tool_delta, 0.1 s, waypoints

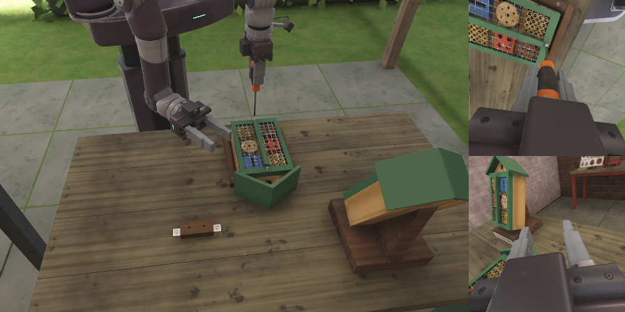R -36 544 586, 72 5 -69, -69 0 -72, 46. L 63 523 821, 0 100 0, -28 0 96, 27. Base. Camera 763, 0 71 70, 100 0 0

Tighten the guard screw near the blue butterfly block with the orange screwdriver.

R500501500501500500500 L502485486500500501489 B500500500
